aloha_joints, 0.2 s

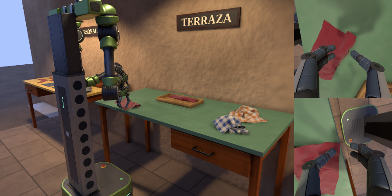R joints -47 -23 123 -27 -79 -127, 285 -55 834, -10 1 -99, -99 10 10, 35, tips 0 -27 145, 12 25 146, -12 25 146. L joints -16 -8 121 -15 -76 -159, 457 141 903, 0 1 -100, 99 11 0, 37, tips 0 28 146, 12 -27 147, -12 -26 146. Torso joints 660. Base. Camera -742 -1417 1355, 67 70 -26, 72 -70 -4
[-0.281, -0.131, 2.110, -0.258, -1.324, -2.778, 0.29, 0.000, 0.028, 0.146, 0.012, -0.027, 0.147, -0.012, -0.026, 0.146, -0.826, -0.406, 2.147, -0.474, -1.371, -2.210, 0.28, 0.000, -0.027, 0.145, 0.012, 0.025, 0.146, -0.012, 0.025, 0.146, 0.660, 0.000, 0.000, 0.000]

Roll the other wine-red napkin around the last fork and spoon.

[-0.281, -0.131, 2.110, -0.258, -1.324, -2.778, 0.30, 0.000, 0.028, 0.146, 0.012, -0.027, 0.147, -0.012, -0.027, 0.146, -0.799, -0.410, 2.156, -0.465, -1.360, -2.240, 0.21, 0.000, -0.022, 0.146, 0.012, 0.021, 0.146, -0.012, 0.021, 0.146, 0.660, 0.000, 0.000, 0.000]
